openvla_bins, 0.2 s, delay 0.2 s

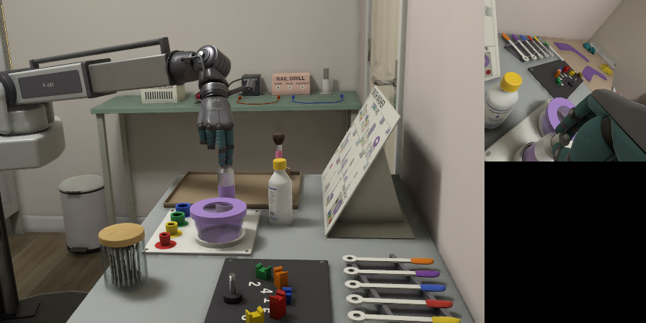R -37 -6 1190, 4 97 23, 8 22 -97, 10, tips 15 35 121, 23 60 122, 6 61 122, -8 29 64, -17 31 56. Base. Camera 466, -4 -96 -28

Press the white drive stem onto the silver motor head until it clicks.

128 128 128 128 128 128 0 128 129 127 128 128 128 128 129 129 128 128 128 128 128 128 128 128 128
